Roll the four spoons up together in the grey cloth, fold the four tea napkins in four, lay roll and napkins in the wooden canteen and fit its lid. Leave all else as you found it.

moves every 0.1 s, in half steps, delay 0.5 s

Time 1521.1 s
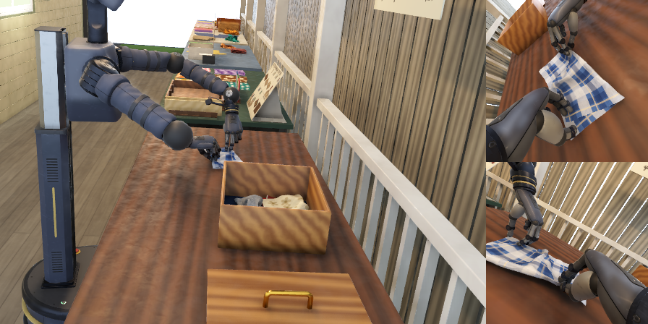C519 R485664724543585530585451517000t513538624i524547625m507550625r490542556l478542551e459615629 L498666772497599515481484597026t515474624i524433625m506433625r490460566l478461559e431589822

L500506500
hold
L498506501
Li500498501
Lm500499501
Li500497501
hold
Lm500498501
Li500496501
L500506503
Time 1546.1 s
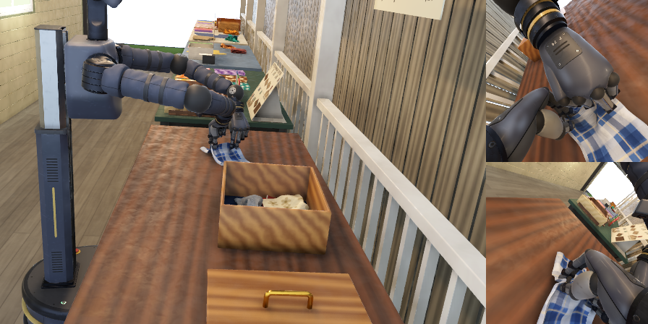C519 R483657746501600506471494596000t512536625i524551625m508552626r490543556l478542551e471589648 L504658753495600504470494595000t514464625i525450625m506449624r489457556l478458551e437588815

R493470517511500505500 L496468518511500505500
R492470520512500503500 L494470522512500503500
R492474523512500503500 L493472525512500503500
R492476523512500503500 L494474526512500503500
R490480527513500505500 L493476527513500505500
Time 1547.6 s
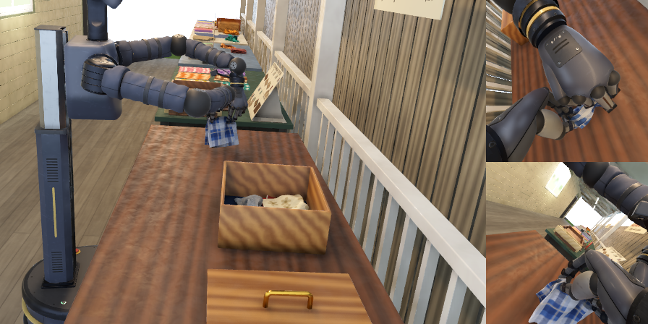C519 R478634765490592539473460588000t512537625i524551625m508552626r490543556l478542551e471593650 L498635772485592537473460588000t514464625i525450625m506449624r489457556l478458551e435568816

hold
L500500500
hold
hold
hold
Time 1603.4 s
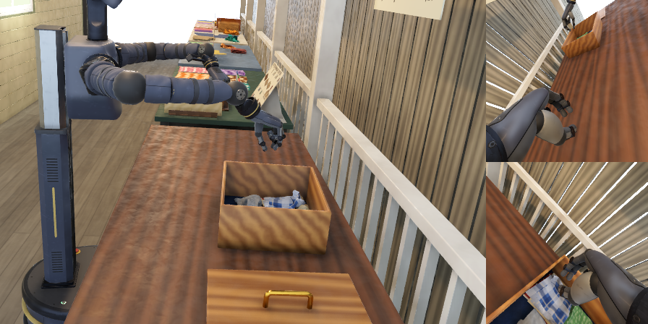C519 R532619632515599506592484536016t515531624i523562626m506562625r490540566l479539560e431571587 L482618786505600494437508578023t515472624i524434625m506435625r490460566l478461560e397582847

R440498533498498504500
R428496540497498507500
R420496543497498507500
R418498544497498507500
R417498545497498507500
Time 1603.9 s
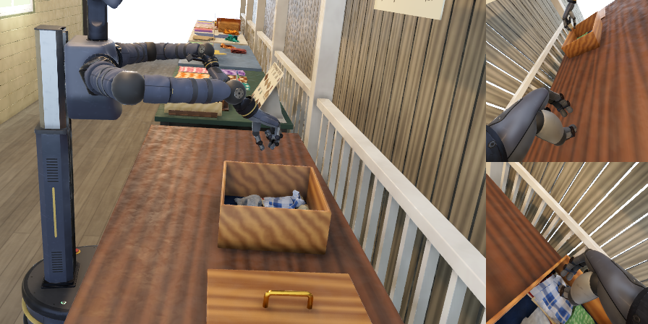C519 R529619634514599505592485536016t515531624i523562626m506562625r490540566l479539560e430571587 L482618786505600494437508578023t515472624i524434625m506435625r490460566l478461560e397582847

R416496548497498507500
R418498547497498507500
R419498545497500507500
R421498544499500508500
R426498541499498508500
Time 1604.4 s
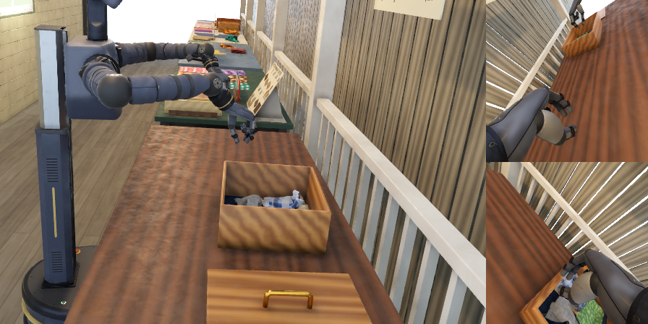C519 R508619646509600503592491538016t515531624i523562626m506562625r490540566l479539560e421574582 L482618786505600494437508578023t515472624i524434625m506435625r490460566l478461560e397582847

R437498535
R448500527498498504500
R464500518
R478500514500500503500
R489500508
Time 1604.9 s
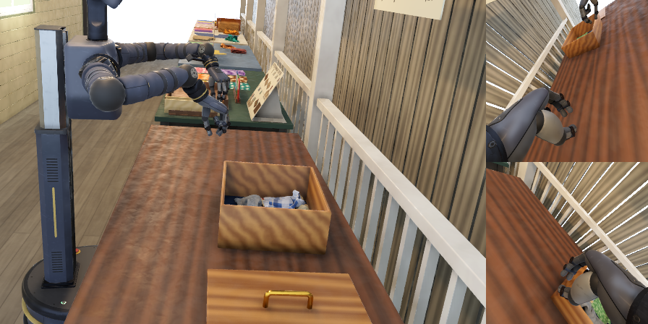C519 R485618658503600501592497538016t515531624i523562626m506562625r490540566l479539560e417575581 L482618786505600494437508578023t515472624i524434625m506435625r490460566l478461560e397582847

hold
hold
hold
B500500499
B499500495
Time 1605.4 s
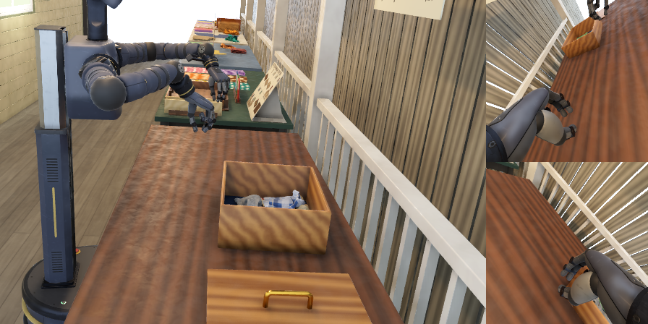C519 R474618664500600500592500539016t515531624i523562626m506562625r490540566l479539560e417575581 L482618786505600494437508578023t515472624i524434625m506435625r490460566l478461560e397582847

B498500488
B497500481
B496500475
R498500497 L500500497 B495500469
L500500497 B494500463
B492500458
B491500453
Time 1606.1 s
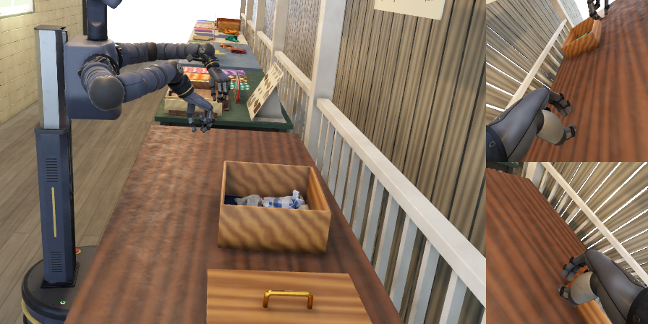C519 R473618663500600500593500538016t515531624i523562626m506562625r490540566l479539560e415575580 L483618784505600494439508579023t515472624i524434625m506435625r490460566l478461560e399582846

R499498498 L499498498 B491500448
B491501443
B490501439
B489501435
B488501432
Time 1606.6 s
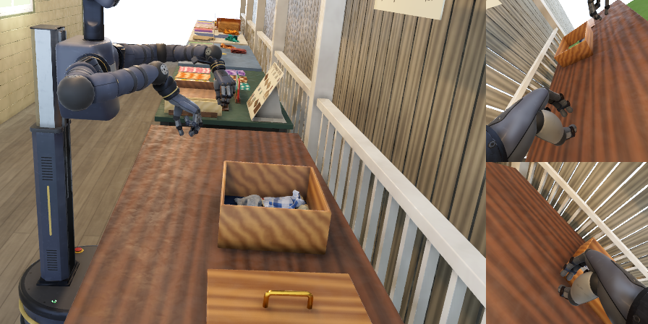C519 R462618648500600500597500526016t515531624i523562626m506562625r490540566l479539560e395575574 L488618768504600493449508586023t515472624i524434625m506435625r490460566l478461560e413582840

B487501428
B487501425
L499500498 B487501423
B487501421
B486501419
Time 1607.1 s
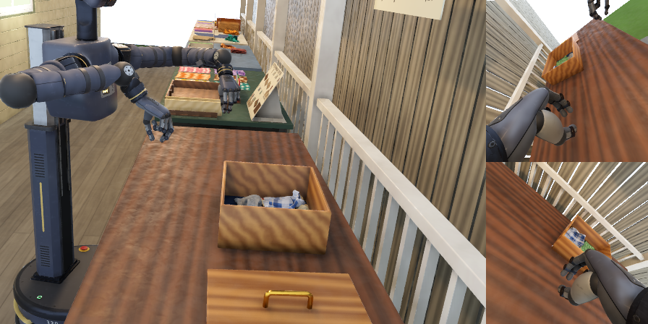C519 R440618627500600500600500503016t515531624i523562626m506562625r490540566l479539560e357575570 L493618737503600492470508595023t515472624i524434625m506435625r490460566l478461560e435582824

R498500501 B486501418
B486501417
B486501417
R500500500 L500500500498500501500 B485501417
B486501418
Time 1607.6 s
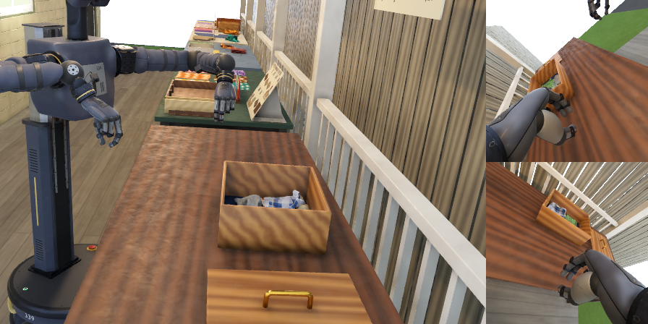C519 R405618607500600500597500474016t515531624i523562626m506562625r490540566l479539560e309575577 L487618697500600492499508600023t515472624i524434625m506435625r490460566l478461560e458582797

B486501419
B486501421
L501500502 B487501423
B488501426
B488501429
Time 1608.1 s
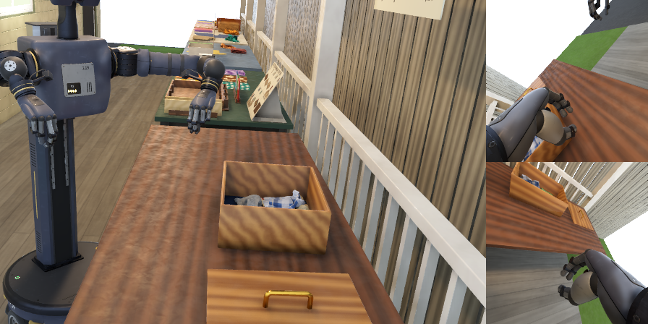C519 R362618599500600500583500445016t515531624i523562626m506562625r490540566l479539560e261575600 L468618658497600492530509595023t515472624i524434625m506435625r490460566l478461560e473582762

B488501433
B489501436
B490501440
B490501445
B491501450
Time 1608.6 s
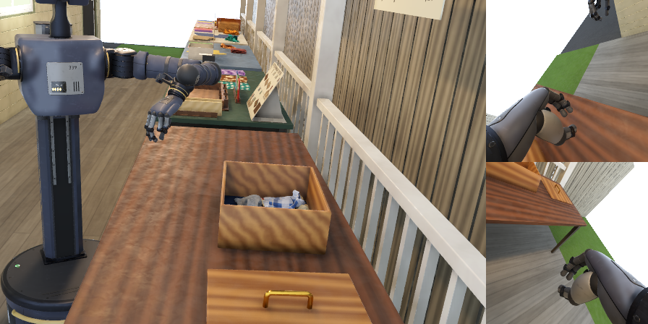C519 R321618604500600500563500422016t515531624i523562626m506562625r490540566l479539560e225575635 L440618628495600493558509581023t515472624i524434625m506435625r490460566l478461560e476582726

B492501455
L503500500 B494501461
R502500499 L503500500 B495501466
B495501471
B496501477
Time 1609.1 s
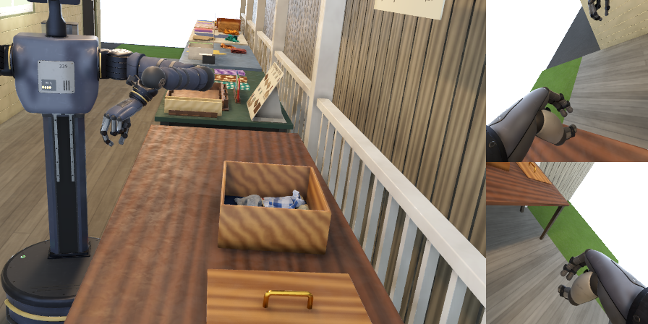C519 R292618615500600500544500410016t515531624i523562626m506562625r490540566l479539560e205575670 L414618612493600494574509566023t515472624i524434625m506435625r490460566l478461560e470582698

B497501484
R503500500 L503500500 B498501490
R503500498
B504501499
B510501500
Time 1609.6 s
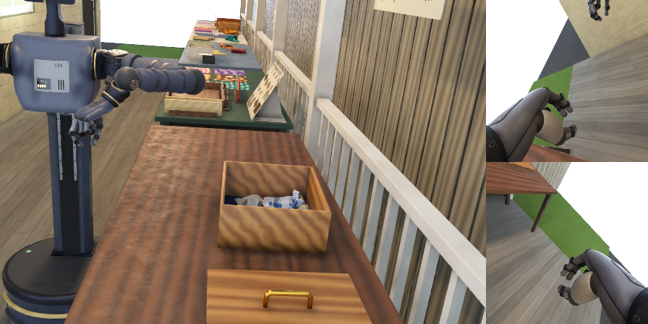C519 R273618627500600500528500404016t515531624i523562626m506562625r490540566l479539560e197575693 L393618604492600495584509553023t515472624i524434625m506435625r490460566l478461560e463582682

B517500498
B525500496
B532500496
B539500496
B545500496
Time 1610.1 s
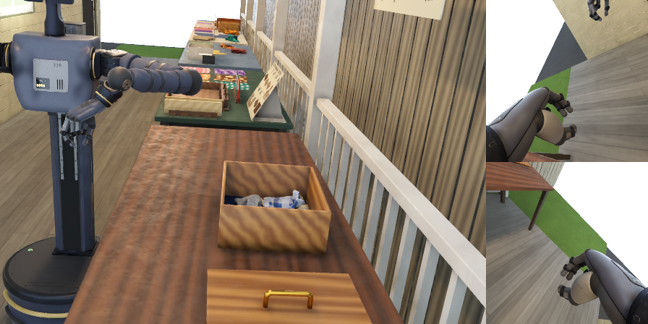C519 R270618630500600500525500403016t515531624i523562626m506562625r490540566l479539560e196575698 L389618603492600496586509550023t515472624i524434625m506435625r490460566l478461560e462582678

B550500496
B555500496
B560499496
B563499497
B566499498
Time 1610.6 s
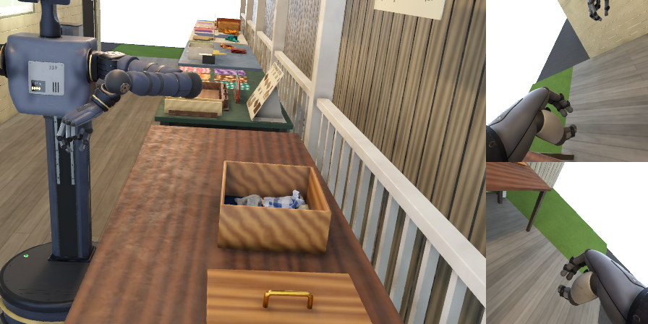C519 R271618615500600500525500403016t515531624i523562626m506562625r490540566l479539560e197575682 L390618589492600495586509551023t515472624i524434625m506435625r490460566l478461560e463582664

R500500500 L500500500 B568499499
B569499499
B570500501
B570500501
B568500500
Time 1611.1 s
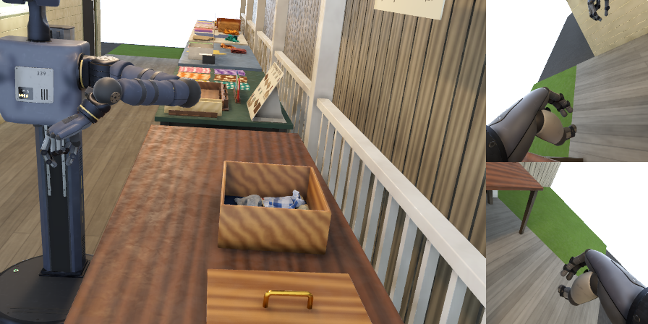C519 R272618587500600500525500403016t515531624i523562626m506562625r490540566l479539560e198575651 L391618560492600496586509550023t515472624i524434625m506435625r490460566l478461560e464582631

B566500499
B563500500
B560500500
B556500500
B551500500
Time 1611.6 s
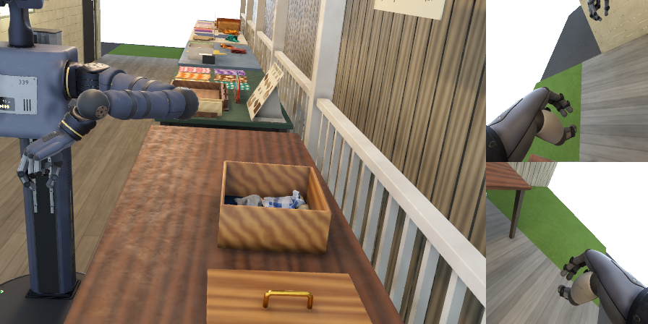C519 R274618545500600500525500403016t515531624i523562626m506562625r490540566l479539560e200575613 L393618518492600496586509550023t515472624i524434625m506435625r490460566l478461560e465582592

B545500500
B539500500
B533500500
B526500500
B518500500
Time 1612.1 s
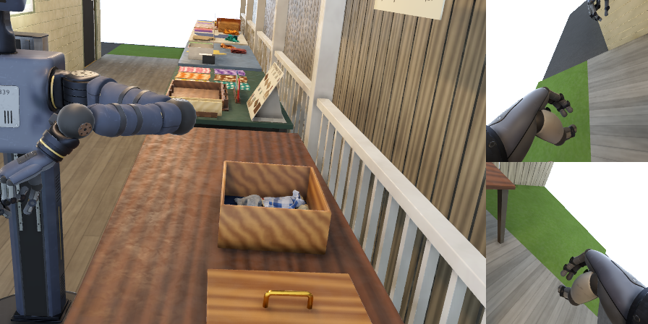C519 R275618510500600500525500403016t515531624i523562626m506562625r490540566l479539560e201575578 L394618483492600496586509550023t515472624i524434625m506435625r490460566l478461560e467582558

B511500500
hold
B502500506
B504500515
B509500525
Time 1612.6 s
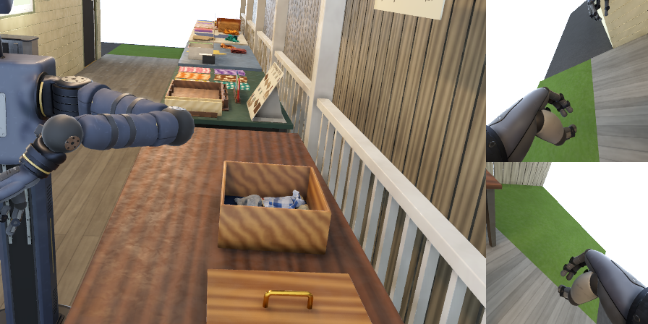C519 R276618489500600500524500403016t515531624i523562626m506562625r490540566l479539560e202575558 L395618462492600496586509550023t515472624i524434625m506435625r490460566l478461560e468582537

R504502495 B512500533
L505502497 B515500540
B518500547
R501498502 B521501554
B523501561
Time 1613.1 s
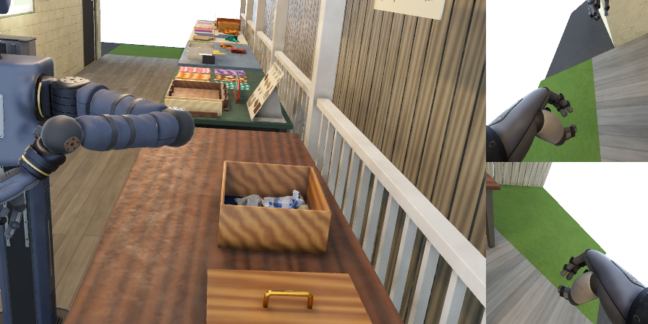C519 R277618485500600500526500403016t515531624i523562626m506562625r490540566l479539560e203575552 L397618460492600495585509551023t515472624i524434625m506435625r490460566l478461560e469582535

R503500498500498500500 B525501565
L503502500 B527501570
B528502575
B529502578
B530502578
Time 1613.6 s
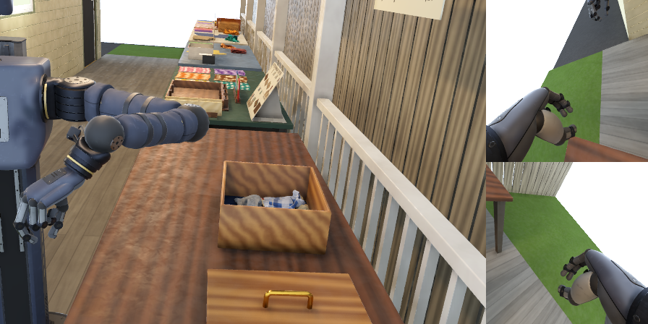C519 R297618467500600500542500409016t515531624i523562626m506562625r490540566l479539560e212575521 L419618462493600494576509565023t515472624i524434625m506435625r490460566l478461560e477582549

B530502578
B530502579
B530502578
B529502576
B528502572
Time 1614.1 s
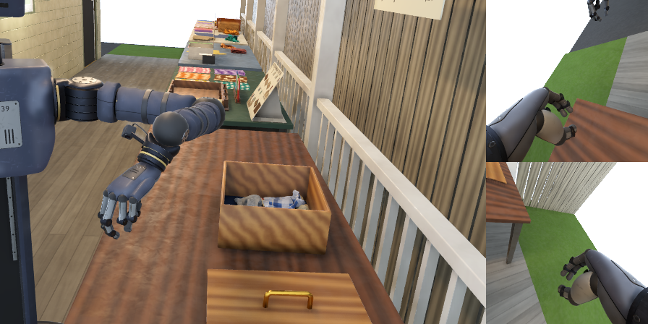C519 R335618445500600500566500425016t515531624i523562626m506562625r490540566l479539560e239575474 L454618474495600493555509583023t515472624i524434625m506435625r490460566l478461560e486582574

B526502567
B524502562
B521501556
B519501549
L497498500 B516501542
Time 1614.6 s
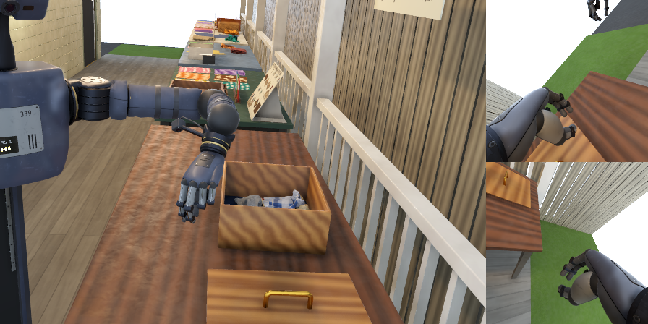C519 R382618435500600500585500448016t515531624i523562626m506562625r490540566l479539560e281575433 L487618498497600492528509596023t515472624i524434625m506435625r490460566l478461560e487582602

B513501535
R497500500 B510501526
L497498500 B507501518
R494498499500502500500 L498500497 B504500509
hold
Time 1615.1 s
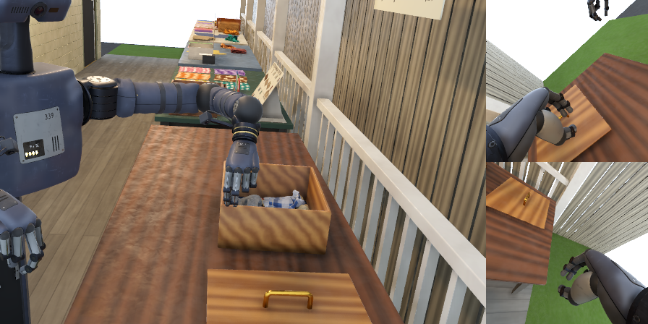C519 R416618436500600500594500467016t515531624i523562626m506562625r490540566l479539560e322575411 L505618520499600491506509599023t515472624i524434625m506435625r490460566l478461560e482582623

hold
R500500500
hold
hold
hold
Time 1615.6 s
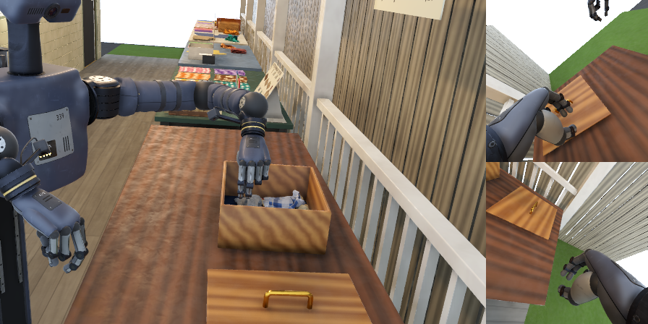C519 R433618439500600500597500477016t515531624i523562626m506562625r490540566l479539560e338575405 L512618532500600491496509599023t515472624i524434625m506435625r490460566l478461560e479582631

hold
L506506488t500506500i500494500m500494500
L516512474t500508500i500492500m500491500
L525520460503500500500
L533524450504498499500
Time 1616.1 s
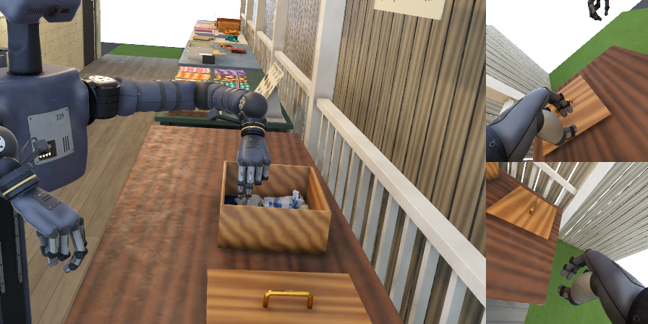C519 R433618439500600500597500477016t515531624i523562626m506562625r490540566l479539560e338575405 L512618532500600491496509600023t515472624i524434625m506435625r490460566l478461560e479582631

L537530439504498499500
L540534432504500499500
L543534430504500499500
L545534429504498499500e524504414
L545534429504498499500
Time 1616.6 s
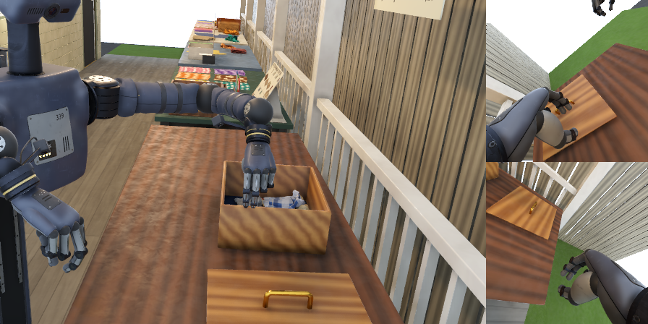C519 R433618439500600500597500477016t515531624i523562626m506562625r490540566l479539560e338575405 L516621525500600492495508600038t515480624i524427625m506426625r490460566l478461560e482583625

L545534429503498498500
L543538430503498498500
L541544434
L534558444502500499500
L527568459
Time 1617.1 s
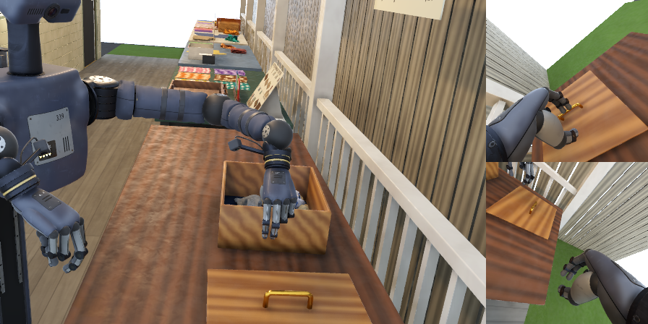C519 R433618439500600500597500477016t515531624i523562626m506562625r490540566l479539560e338575405 L528631506499600497494503600039t515480624i524426625m506426625r490460566l478461560e490586604

L515566477
L507558490
L503544498
L500530500
L500514500
